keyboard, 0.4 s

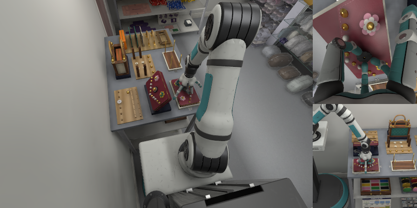R 196 774 563, 0 100 0, -47 0 88, 32, tips 0 -25 133, 107 -34 135, 14 18 132, -14 19 132, -106 -35 134. Base. Head -12 60. Camera 825, 0 87 50, 100 0 0

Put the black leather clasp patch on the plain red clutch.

> a1 f2 s1 x2
